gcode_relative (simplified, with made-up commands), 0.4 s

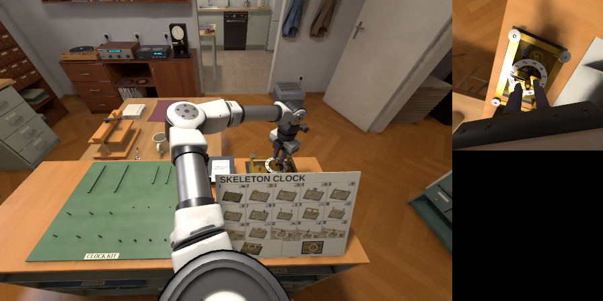R 736 -239 120, 0 -1 -100, -83 -55 0, 23. Base. Camera 252 -2 662, 70 -2 -71, -3 -100 0

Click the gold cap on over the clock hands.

G91 G1 X0.4 Y0.7 Z56.3 A0.0 B0.0 C0.0 S50.0
